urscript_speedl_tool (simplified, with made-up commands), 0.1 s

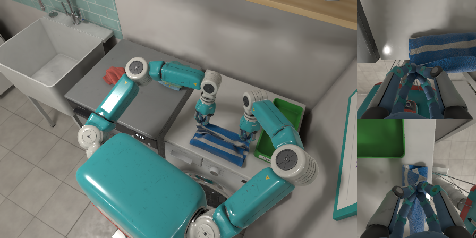R 300 864 480, 8 98 -20, -95 1 -32, 4, tips 0 -8 124, 11 0 124, 0 9 124, -9 0 124. L 116 860 566, -7 99 -14, 95 11 31, 5, tips 0 9 123, 10 0 124, 0 -9 124, -10 0 124. Base. Camera 1871, 1 83 55, 100 -1 0

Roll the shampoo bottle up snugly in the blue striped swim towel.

right: speedl(in_tool([0.082, 0.114, 0.114, -0.24, 0.37, 0.03]), a=5)
right: rq_move(255)
right: set_thumb([0.000, 0.000, 0.000])
right: set_index([0.000, 0.000, 0.000])
right: set_middle([0.000, 0.000, 0.000])
right: set_ring([0.000, 0.000, 0.000])
left: speedl(in_tool([-0.099, -0.100, 0.110, 0.29, -0.34, 0.04]), a=5)
left: rq_move(255)
left: set_thumb([0.000, 0.000, 0.000])
left: set_index([0.000, 0.000, 0.000])
left: set_middle([0.000, 0.000, 0.000])
left: set_ring([0.000, 0.000, 0.000])
set_base([0.000, 0.000, 0.00])
